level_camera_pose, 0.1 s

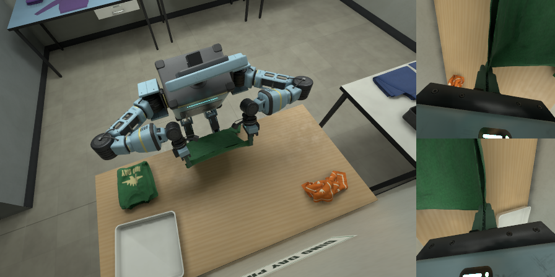R -166 915 369, 22 88 -41, 40 -47 -79, 3. L 161 918 479, 9 88 -46, -17 47 87, 3. Base. Camera 1131, -6 87 49, 100 7 0
R459729342522588459540453421003 L540729370509588454483547587003 B500500500

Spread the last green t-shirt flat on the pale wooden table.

R458729343522588459540453421005 L540729370509588454483547586000 B532500499
